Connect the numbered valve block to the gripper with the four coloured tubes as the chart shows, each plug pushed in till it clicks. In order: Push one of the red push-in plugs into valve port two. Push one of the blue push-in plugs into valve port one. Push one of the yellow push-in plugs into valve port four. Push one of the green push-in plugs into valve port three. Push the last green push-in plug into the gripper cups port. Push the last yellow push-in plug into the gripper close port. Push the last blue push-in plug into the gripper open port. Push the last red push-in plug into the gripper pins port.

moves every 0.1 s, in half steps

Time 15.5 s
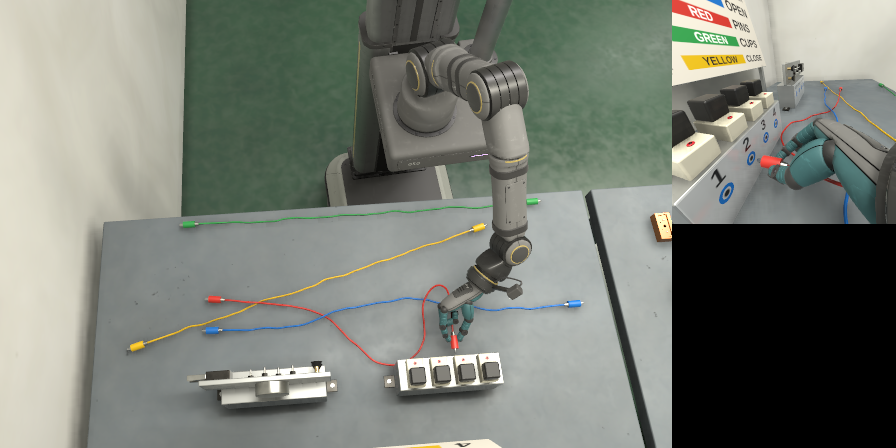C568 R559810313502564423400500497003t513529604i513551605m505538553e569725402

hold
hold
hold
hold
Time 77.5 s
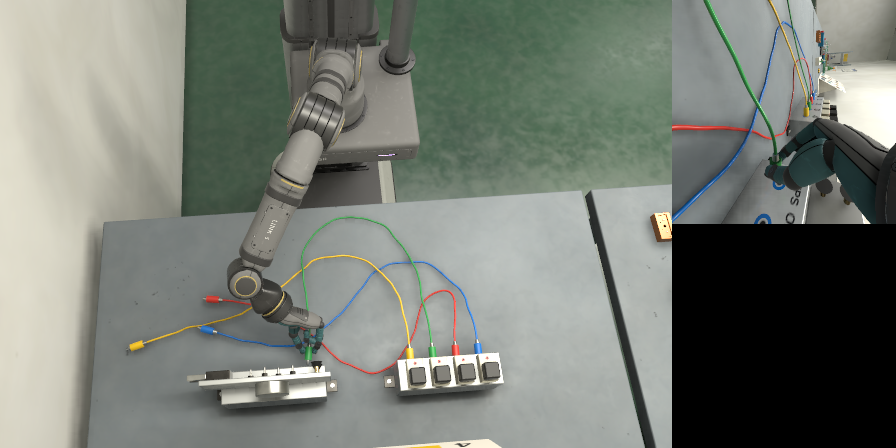C568 R486810306505576436600500508004t516527604i513549605m506538552e491736393

hold
hold
R498500497496492501500
R498500494493486500500
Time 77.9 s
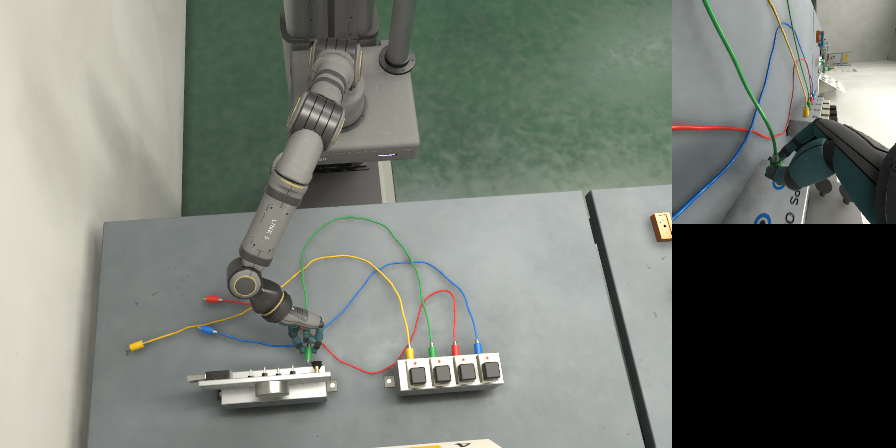C568 R486810306506576435600500509004t515527604i513550605m506538552e490736393

R497500492492482499500t498510497
R499500491493484497500
R500500490
R500500490497494500500
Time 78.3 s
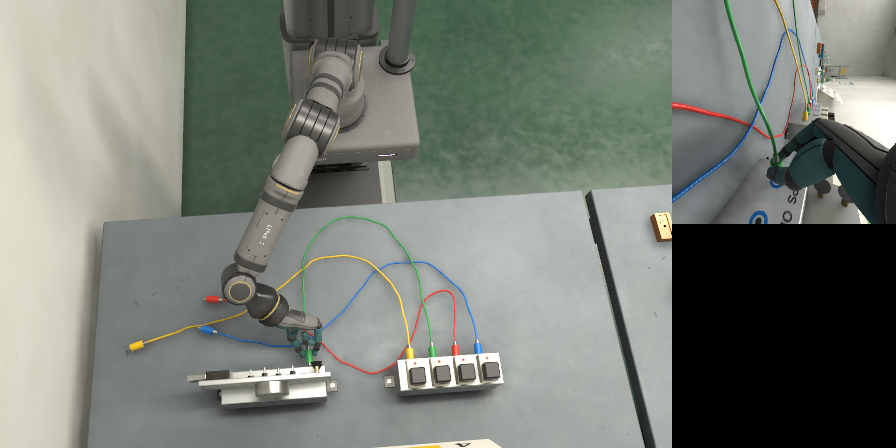C568 R486810305512574433598500517004t513527604i513550605m506538552e488739391

R501498487
R500498490
R500498490
Rt500511496i502488496
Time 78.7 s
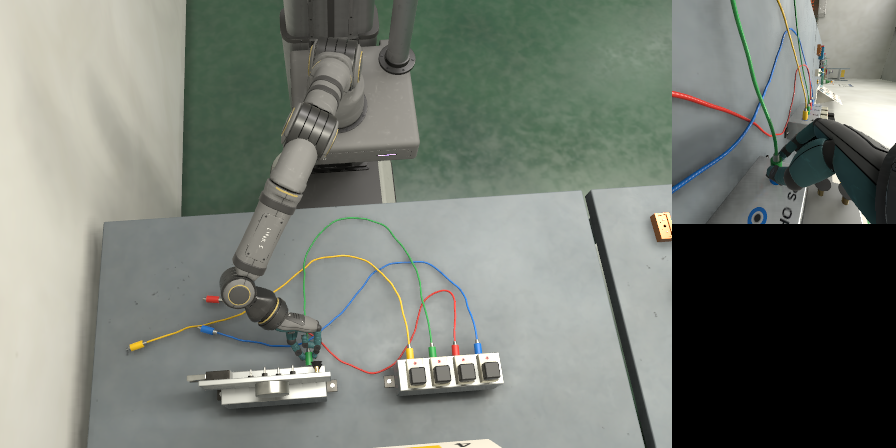C568 R486810304513573433598500519004t514528604i513550605m506538552e488741390

R501500494t500513496i503486495
Rt500515495i503484494
Rt499517494i502483493
Rt499519493i502481492
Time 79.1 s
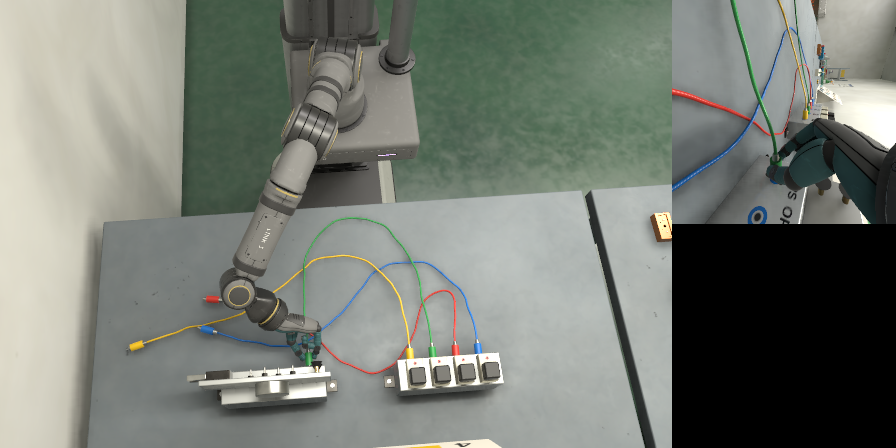C568 R486810303513573433598500519003t515528604i513549605m506538552e488741390

Rt501527487i506473486
R499498496500498500500t501530485i506470483
R501498494500496500500t502531484
R500498493t502530485
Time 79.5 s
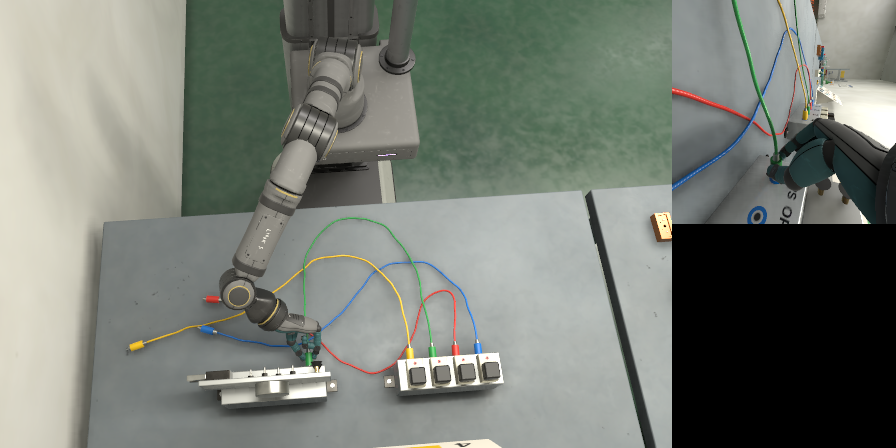C568 R486810303513573433598500520002t515529604i514549605m506538552e487742390

Ri506469482
R500500493t501530485
hold
hold
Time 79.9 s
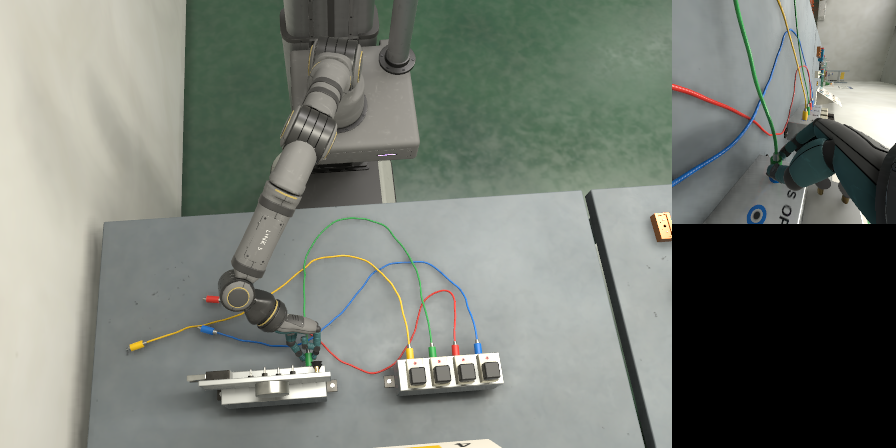C568 R486810303514573433598500520002t515529604i514549605m506538552e487742390

hold
R501500492
R502502489
R501502487
R502502486
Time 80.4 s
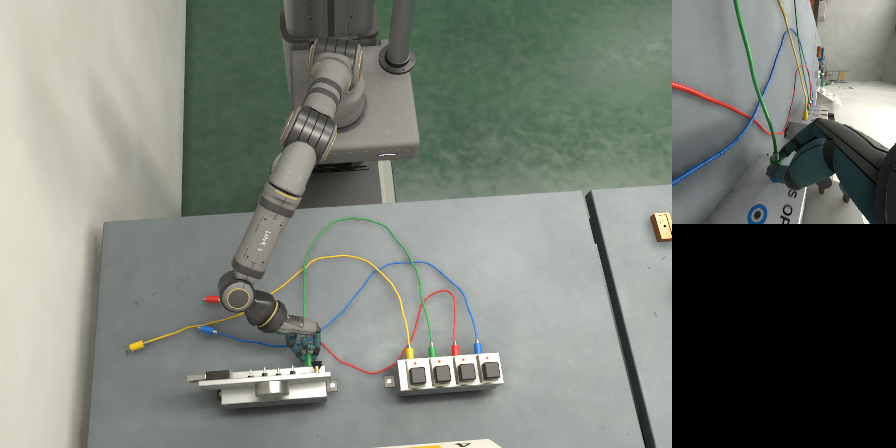C568 R486810303514573434598500520002t515529604i514549605m506538552e487743390

R501500484
R502500482
R500500480
R500502480
